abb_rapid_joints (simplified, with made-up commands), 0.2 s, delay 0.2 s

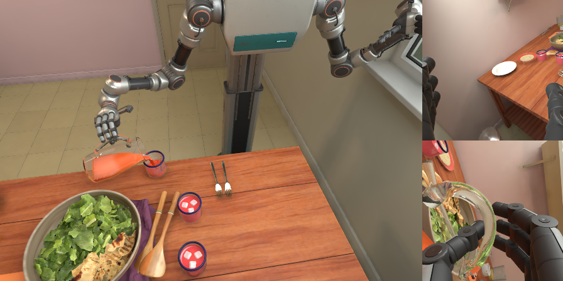R joints -16 18 58 110 98 -58 -50, 437 -635 256, 99 14 -1, 4 -17 98, 7, tips 0 -16 144, 23 8 146, 0 9 146, -23 4 145. L joints -7 28 69 126 -69 89 -148, 337 433 501, 80 -60 -7, -57 -72 -41, 126, tips 0 76 145, 23 -74 147, 0 -74 147, -23 -74 147. Torso joints 920. Base. Camera 1084 -361 890, -67 9 -73, 14 99 -1
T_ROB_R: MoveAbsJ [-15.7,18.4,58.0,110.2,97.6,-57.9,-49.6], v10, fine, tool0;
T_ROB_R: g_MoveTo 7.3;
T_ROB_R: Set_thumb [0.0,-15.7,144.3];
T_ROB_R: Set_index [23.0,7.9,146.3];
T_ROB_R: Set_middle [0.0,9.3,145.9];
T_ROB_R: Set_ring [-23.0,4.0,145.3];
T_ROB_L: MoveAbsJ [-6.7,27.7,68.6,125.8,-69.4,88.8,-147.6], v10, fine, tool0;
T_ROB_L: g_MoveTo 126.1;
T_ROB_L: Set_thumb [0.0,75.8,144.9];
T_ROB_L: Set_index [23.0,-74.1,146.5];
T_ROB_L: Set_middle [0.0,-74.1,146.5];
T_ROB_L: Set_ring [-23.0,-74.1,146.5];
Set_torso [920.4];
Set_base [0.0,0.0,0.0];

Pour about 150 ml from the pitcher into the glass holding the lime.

T_ROB_R: MoveAbsJ [-15.9,18.3,58.1,110.7,97.6,-57.8,-49.8], v20, fine, tool0;
T_ROB_R: g_MoveTo 0.0;
T_ROB_R: Set_thumb [0.0,10.9,130.6];
T_ROB_R: Set_index [23.0,-2.5,141.9];
T_ROB_R: Set_middle [0.0,-5.1,139.2];
T_ROB_R: Set_ring [-23.0,-9.1,138.3];
T_ROB_L: MoveAbsJ [-6.7,27.6,68.8,125.6,-69.2,89.0,-147.8], v10, fine, tool0;
